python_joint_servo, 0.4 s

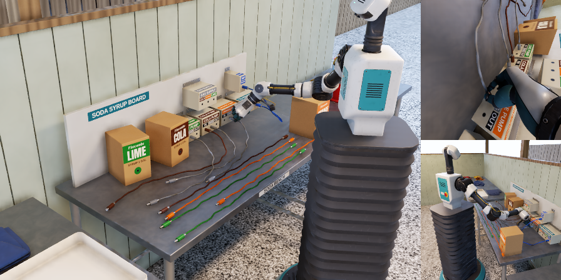R joints 9 47 71 66 -46 -96, 474 -586 60, 43 -50 -75, 55 80 -22, 0, tips 17 37 124, 18 56 126, 7 44 64, -10 41 56, -22 41 51. Torso joints 432. Base. Camera 433 1684 1053, 7 -89 -44, -100 -8 1
arm.servo_j([0.151, 0.822, 1.235, 1.155, -0.801, -1.674])
arm.gripper.move(0.000)
arm.move_thumb(0.017, 0.037, 0.124)
arm.move_index(0.018, 0.056, 0.126)
arm.move_middle(0.007, 0.044, 0.064)
arm.move_ring(-0.010, 0.041, 0.056)
arm.move_little(-0.022, 0.041, 0.051)
torso.move(0.432)
base.move(0.000, 0.000, 0.000)

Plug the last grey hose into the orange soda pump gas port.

arm.servo_j([0.175, 0.817, 1.211, 1.157, -0.805, -1.694])
arm.move_thumb(0.016, 0.051, 0.119)
arm.move_index(0.019, 0.042, 0.120)
arm.move_middle(0.007, 0.045, 0.063)
arm.move_ring(-0.010, 0.044, 0.055)
arm.move_little(-0.022, 0.042, 0.051)
